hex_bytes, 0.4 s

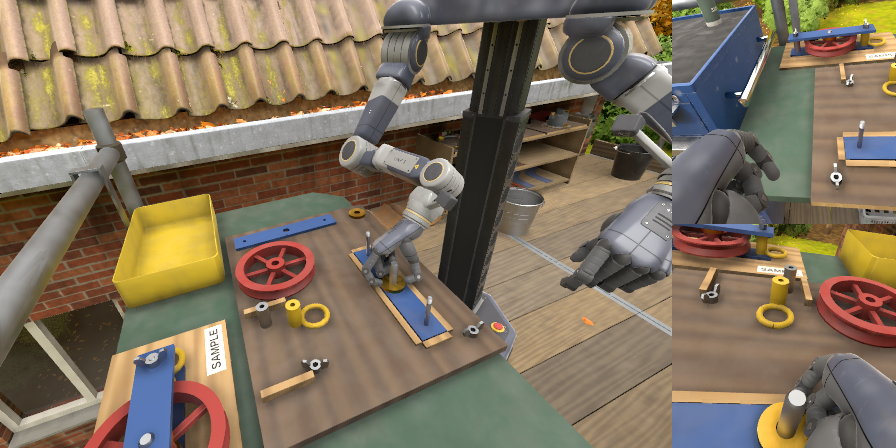R 94 445 471, 4 89 -45, -100 2 -4, 26, tips 16 19 107, 16 75 107, 6 45 63, -10 43 56, -22 42 51. L 322 314 350, -31 90 29, 68 -1 74, 36, tips 15 -12 112, 15 -82 113, 6 -44 74, -10 -40 66, -21 -39 60. Base. Camera 1266, -3 52 85, 100 5 0

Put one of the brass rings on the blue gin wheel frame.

8167FD7DE800800800B187DE7358407DB8CC83F800800800800800800800800800800800800800800800A08800800800800800800800800800800800800800800800800800800
